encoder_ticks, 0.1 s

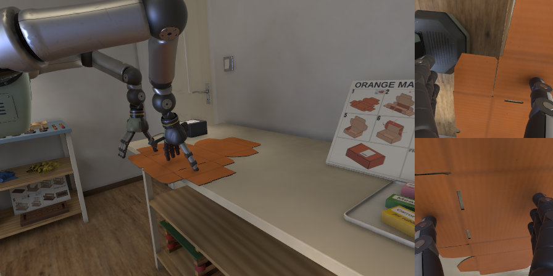R joints 103 27 -121 108 -53 -10 76, 545 -97 24, 26 11 -96, -5 99 10, 126, tips 0 -79 144, 23 74 147, 0 74 147, -23 74 147. L joints 101 31 -117 107 -69 8 -16, 471 156 24, -9 -1 -100, 100 1 -9, 126, tips 0 76 145, 23 -74 147, 0 -74 147, -23 -74 147. Torso joints 702. Base. Camera 127 -892 326, 54 81 -24, 82 -57 -7
3217,2359,672,3279,1440,1929,2908,126,0,-79,144,23,74,147,0,74,147,-23,74,147,3196,2405,720,3263,1268,2140,1867,126,0,76,145,23,-74,147,0,-74,147,-23,-74,147,702,0,0,2048

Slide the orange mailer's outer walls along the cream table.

3207,2389,675,3333,1448,1904,2931,119,0,-68,148,23,74,147,0,74,147,-23,74,147,3192,2420,725,3311,1263,2132,1897,117,0,70,147,23,-74,147,0,-74,147,-23,-74,147,701,0,0,2048
